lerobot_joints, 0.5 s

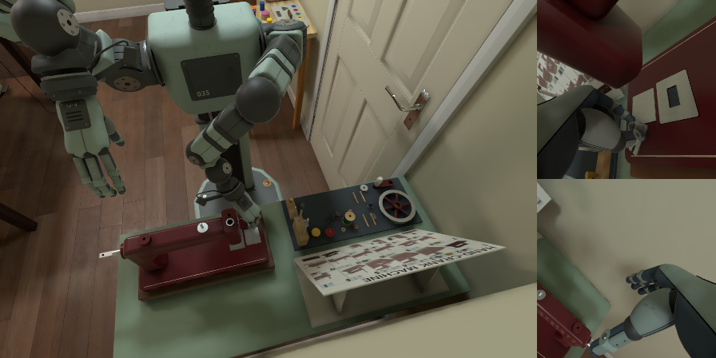R joints 161 38 65 111 78 -24 -21, 437 -186 478, 0 0 -100, 100 0 0, 81, tips 13 -10 103, 18 89 104, 3 90 105, -11 90 102. L joints 106 -23 48 100 79 10 64, 420 15 76, 3 8 -100, -84 -53 -7, 5, tips 13 -27 105, 13 -53 106, 5 -37 55, -8 -35 50. Torso joints 782. Base. Camera 750 -7 849, -52 13 -85, 24 97 0
{"right_j1.pos": 161.2, "right_j2.pos": 38.0, "right_j3.pos": 64.7, "right_j4.pos": 110.8, "right_j5.pos": 77.7, "right_j6.pos": -23.6, "right_j7.pos": -20.6, "right_grip.pos": 100, "right_thumb_x.pos": 12.5, "right_thumb_y.pos": -10.3, "right_thumb_z.pos": 103.3, "right_index_x.pos": 17.8, "right_index_y.pos": 89.0, "right_index_z.pos": 104.3, "right_middle_x.pos": 3.3, "right_middle_y.pos": 89.6, "right_middle_z.pos": 105.3, "right_ring_x.pos": -10.5, "right_ring_y.pos": 89.9, "right_ring_z.pos": 102.2, "left_j1.pos": 105.6, "left_j2.pos": -23.4, "left_j3.pos": 48.3, "left_j4.pos": 100.1, "left_j5.pos": 78.6, "left_j6.pos": 9.9, "left_j7.pos": 63.7, "left_grip.pos": 6, "left_thumb_x.pos": 13.0, "left_thumb_y.pos": -27.3, "left_thumb_z.pos": 105.2, "left_index_x.pos": 12.9, "left_index_y.pos": -53.1, "left_index_z.pos": 105.8, "left_middle_x.pos": 5.5, "left_middle_y.pos": -36.9, "left_middle_z.pos": 55.3, "left_ring_x.pos": -8.4, "left_ring_y.pos": -34.8, "left_ring_z.pos": 49.6, "t1.pos": 782.5, "forward.pos": 0.0, "left.pos": 0.0, "turn_left.pos": 0.0}

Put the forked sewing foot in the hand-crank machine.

{"right_j1.pos": 161.2, "right_j2.pos": 37.9, "right_j3.pos": 64.7, "right_j4.pos": 110.8, "right_j5.pos": 77.6, "right_j6.pos": -23.5, "right_j7.pos": -20.6, "right_grip.pos": 100, "right_thumb_x.pos": 12.5, "right_thumb_y.pos": -10.3, "right_thumb_z.pos": 103.3, "right_index_x.pos": 17.8, "right_index_y.pos": 89.0, "right_index_z.pos": 104.3, "right_middle_x.pos": 3.3, "right_middle_y.pos": 89.6, "right_middle_z.pos": 105.3, "right_ring_x.pos": -10.6, "right_ring_y.pos": 89.9, "right_ring_z.pos": 102.2, "left_j1.pos": 105.6, "left_j2.pos": -23.4, "left_j3.pos": 48.3, "left_j4.pos": 100.1, "left_j5.pos": 78.6, "left_j6.pos": 9.9, "left_j7.pos": 63.6, "left_grip.pos": 23, "left_thumb_x.pos": 13.0, "left_thumb_y.pos": -18.1, "left_thumb_z.pos": 104.7, "left_index_x.pos": 12.7, "left_index_y.pos": -60.3, "left_index_z.pos": 104.8, "left_middle_x.pos": 5.5, "left_middle_y.pos": -36.8, "left_middle_z.pos": 61.8, "left_ring_x.pos": -8.4, "left_ring_y.pos": -33.7, "left_ring_z.pos": 54.3, "t1.pos": 782.5, "forward.pos": -0.1, "left.pos": 0.0, "turn_left.pos": 0.0}
